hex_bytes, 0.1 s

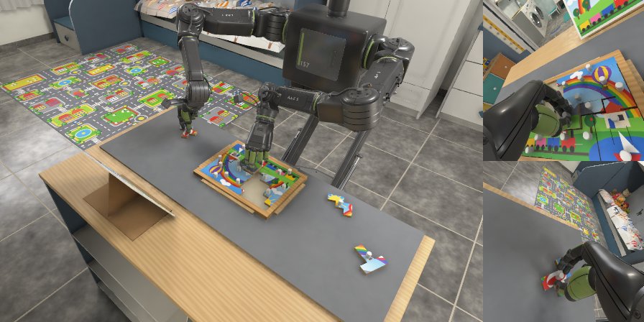R -187 695 1006, 0 100 0, -46 0 89, 18, tips 15 31 124, 24 64 125, 6 64 125, -10 40 65, -21 39 59. L 53 682 798, -2 100 -2, 33 3 94, 5, tips 15 -36 124, 24 -56 125, 6 -56 126, -10 -40 64, -21 -39 57. Base. Camera 732, 2 65 76, 100 -3 0

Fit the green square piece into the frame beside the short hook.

800800800800800800CDC80C7FB8008008008008008008008008008008008008007FF80081C800800800FFF800800800800800800800800800800800800800800800800800800
